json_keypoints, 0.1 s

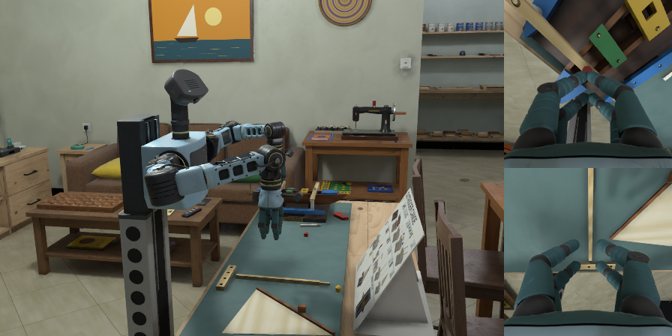R 434 -339 160, 0 1 -100, -3 -100 -1, 23, tips 19 -19 131, 19 19 131, -19 20 131, -19 -20 131. L 339 323 131, 0 1 -100, 70 -72 -1, 0, tips 19 5 131, 19 -8 131, -19 -5 131, -19 8 131. Base. Camera 682 -1753 687, -20 95 -23, 98 20 -2
{"right": {"points": [434.6, -340.0, 279.5, 434.9, -317.7, 159.7, 433.8, -360.3, 159.3], "thumb": [18.6, -19.3, 131.0], "index": [18.6, 19.5, 131.1], "middle": [-18.6, 19.6, 131.0], "ring": [-18.6, -19.5, 131.0]}, "left": {"points": [338.5, 321.0, 251.1, 345.9, 315.3, 131.0, 332.0, 329.7, 131.2], "thumb": [18.8, 5.0, 131.0], "index": [18.6, -8.1, 131.1], "middle": [-18.6, -4.8, 131.4], "ring": [-18.6, 7.7, 131.1]}, "base": [0.0, 0.0, 0.000]}

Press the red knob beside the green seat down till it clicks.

{"right": {"points": [435.0, -339.2, 279.6, 435.2, -317.0, 159.8, 434.1, -359.7, 159.5], "thumb": [18.6, -19.2, 131.0], "index": [18.6, 20.0, 131.0], "middle": [-18.6, 19.2, 130.9], "ring": [-18.6, -19.6, 130.9]}, "left": {"points": [338.5, 322.3, 241.2, 345.0, 315.6, 121.1, 331.0, 330.0, 121.3], "thumb": [18.8, -2.5, 127.9], "index": [18.6, 1.2, 127.2], "middle": [-18.6, 4.1, 127.3], "ring": [-18.6, -1.4, 127.0]}, "base": [0.0, 0.1, 0.000]}
